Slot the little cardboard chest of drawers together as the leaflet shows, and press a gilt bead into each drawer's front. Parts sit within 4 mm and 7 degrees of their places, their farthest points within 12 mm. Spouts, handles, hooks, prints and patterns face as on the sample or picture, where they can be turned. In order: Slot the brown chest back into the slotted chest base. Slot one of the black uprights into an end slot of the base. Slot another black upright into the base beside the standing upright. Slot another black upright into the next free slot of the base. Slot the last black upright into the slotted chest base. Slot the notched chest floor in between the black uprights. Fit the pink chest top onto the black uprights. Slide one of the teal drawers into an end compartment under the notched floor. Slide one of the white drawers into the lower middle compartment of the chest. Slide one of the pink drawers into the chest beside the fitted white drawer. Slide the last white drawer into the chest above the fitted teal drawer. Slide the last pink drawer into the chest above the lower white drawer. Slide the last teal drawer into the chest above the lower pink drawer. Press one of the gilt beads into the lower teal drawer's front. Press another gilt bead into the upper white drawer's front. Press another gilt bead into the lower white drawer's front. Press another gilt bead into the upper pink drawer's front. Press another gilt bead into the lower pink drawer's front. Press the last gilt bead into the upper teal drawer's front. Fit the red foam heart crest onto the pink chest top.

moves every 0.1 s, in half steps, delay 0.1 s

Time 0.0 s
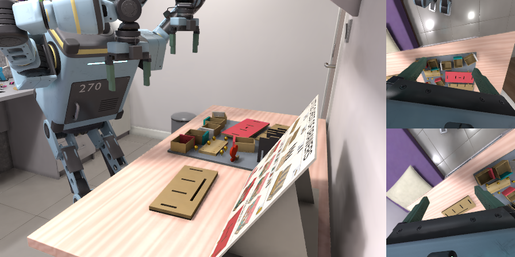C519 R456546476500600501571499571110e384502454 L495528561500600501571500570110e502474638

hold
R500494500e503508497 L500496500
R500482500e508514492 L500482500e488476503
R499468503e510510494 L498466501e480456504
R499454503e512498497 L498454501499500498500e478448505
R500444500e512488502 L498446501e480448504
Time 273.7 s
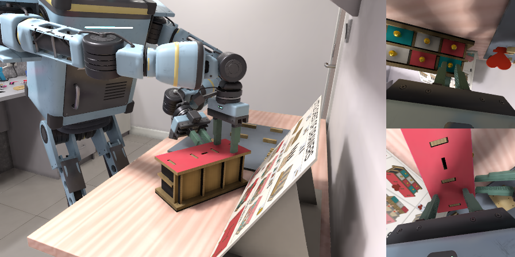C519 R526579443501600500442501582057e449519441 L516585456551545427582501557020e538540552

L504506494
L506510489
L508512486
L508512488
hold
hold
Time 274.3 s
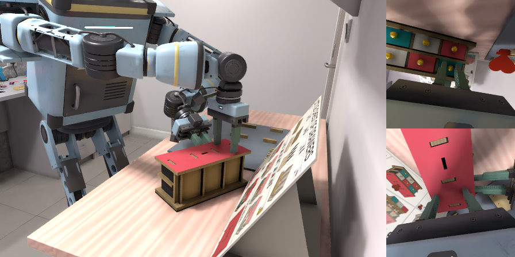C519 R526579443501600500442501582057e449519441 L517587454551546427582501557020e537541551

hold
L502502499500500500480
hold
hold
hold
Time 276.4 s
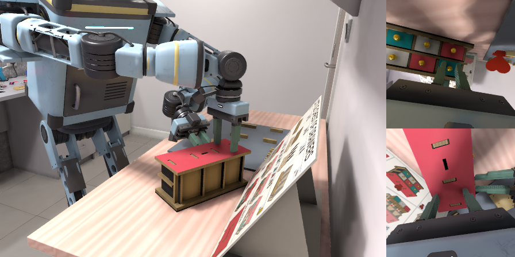C519 R526577442502600499442502582057e448518439 L515587457551545427582501557022e537541552

R422474445 L473410534e518466508
R415496441 L490400517505502502500e520452503
R412506440 L509406505514514508500e530424522
R412508440 L520428503525530514500
R415508443 L528470506534540517500
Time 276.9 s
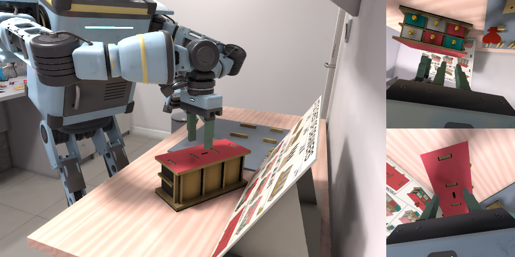C519 R506571428503600498442503582057e429519415 L510564465546550427585500553022e543529556

R418508444 L532508509539546517500
R417510442 L534532510543548515500
R417510442 L534544510546548512500
R420512443 L537550511546548508500
R426514448e423496474 L537554513546550503500
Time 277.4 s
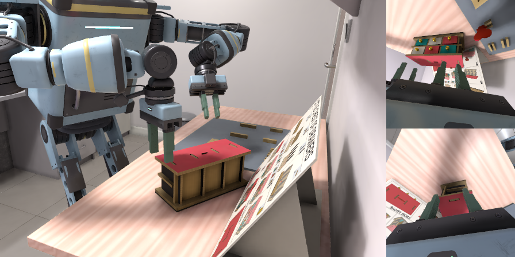C519 R483573413503600498442503582057e406521402 L519566467509579439599499514022e547510569

R441516459 L539556517547550499500
R461518472 L541554518547552494500
R480516487 L544554519548552490500
L545552517546550486500e490498425
L538544515537542485500e488498432
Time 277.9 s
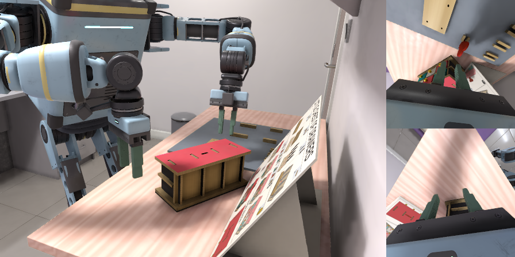C519 R469577403502600498442503582057e392521397 L530580471492597479595500468022e546505556

L530528510525530486500
L517514506513518490500
hold
hold
hold
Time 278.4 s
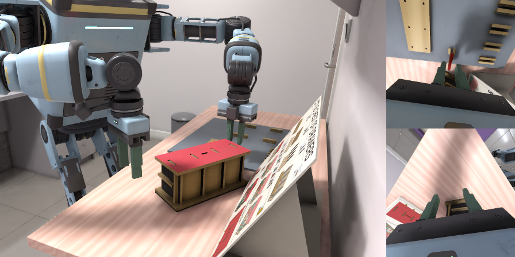C519 R469577403502600498442503582057e392522397 L537587473499600500584501446022e544505546

L500502500
L500506500
L501516502
L501528502
L501540502
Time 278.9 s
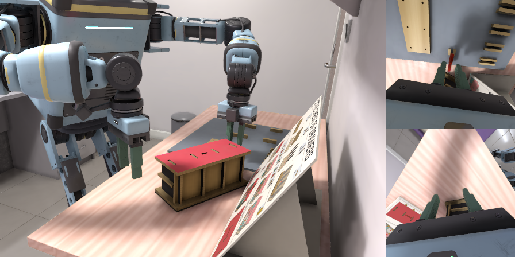C519 R469577403502600498442503582057e392522397 L537590474499600500584501446022e544506545

L501544502
L501538502
L500524500
L500512500
hold
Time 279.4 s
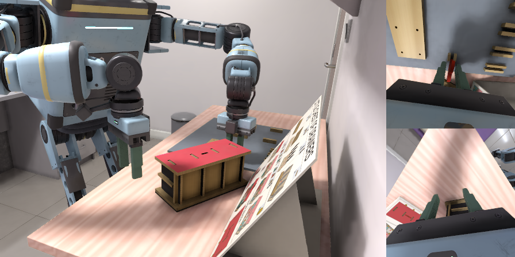C519 R469577403502600498442503582057e392522397 L537598474499600500584501446022e544512544

L500500500
L500500500501500502478
hold
hold
hold
hold
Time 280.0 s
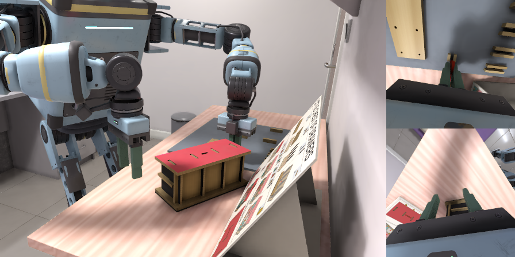C519 R469577403502600498442503582057e392522397 L537599474498600500584502446003e544512544

hold
hold
hold
L498498501
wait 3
L500480500
L500458500
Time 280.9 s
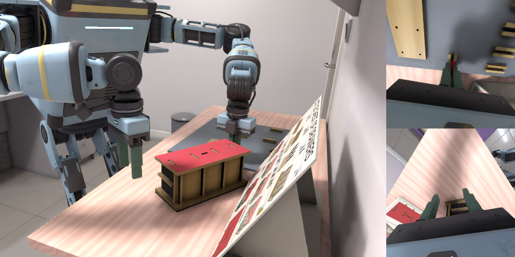C519 R469577403502600498442503582057e392522397 L537598474498600500584502446003e544512544

L499432498e504458509
L496414495e502450506
L488402481500504500500e499450496
L479408469500508500500e493454483
L470416452500514500500
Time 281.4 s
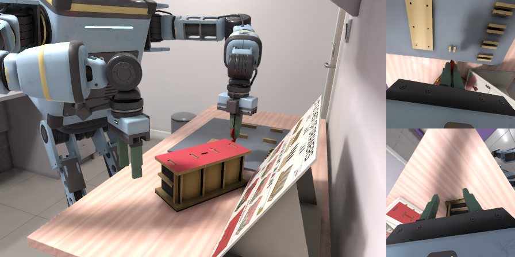C519 R469577403502600498442503582057e392522397 L536580472499600500584501445003e544502546

L463426439500518500500
L455442430502520499500
L451452420499522498500
L450460417499522498500e458486422
L448466417500522500500e451486420
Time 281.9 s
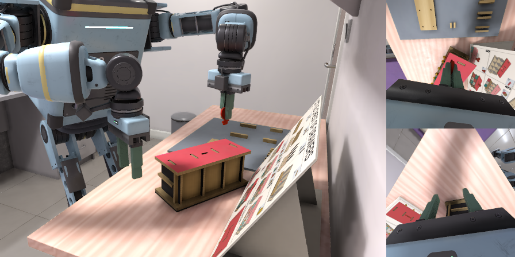C519 R469577403502600498442503582057e392522397 L525561456499600501573501432003e538494531

L448484417500522500500e445496421
L451508420499522498500
L464546441497516499500
L478574466498510501500
L492568486
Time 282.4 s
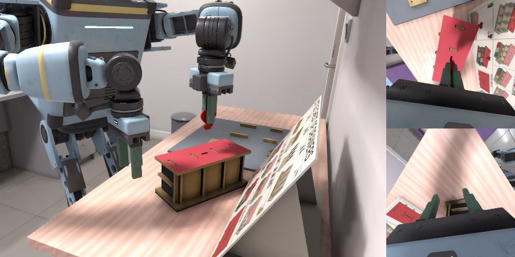C519 R469577403502600498442503582057e392522397 L512561435500600501559501419003e524496511

L498546494499502498500
L500522500
L500508500
hold
hold
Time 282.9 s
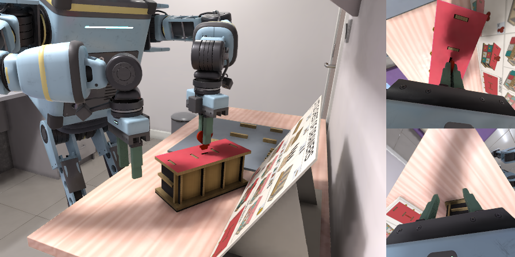C519 R469577403502600498442503582057e392522397 L511571433500600500557500418003e522502508

L501508502
L501516502
L501522502
L500520500
L500520500e497502499
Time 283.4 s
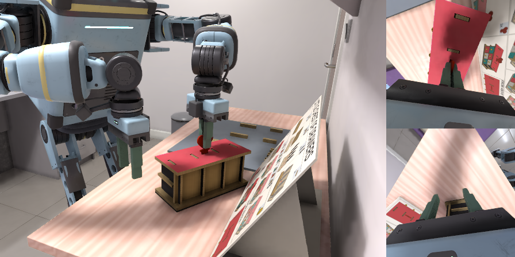C519 R469577403502600498442503582057e392522397 L511575434500600500557500418003e522504508

L500520500
hold
L500512500
L500512500500500500500
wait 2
L499508498
